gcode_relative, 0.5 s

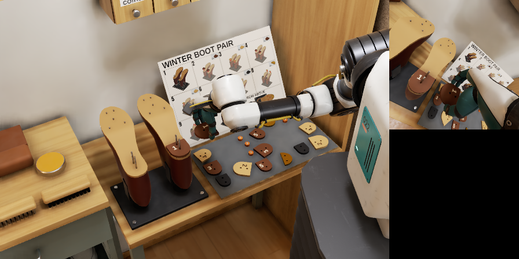R 322 -440 970, -1 0 -100, 40 -92 0, 55, tips 16 12 124, 24 82 126, 6 82 126, -10 42 59, -22 40 53. Base. Camera 368 581 1912, -1 -73 -68, -100 6 -4

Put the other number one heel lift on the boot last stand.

G91 G1 X102.1 Y44.7 Z56.9 A0.3 B-0.2 C37.3 S40.6
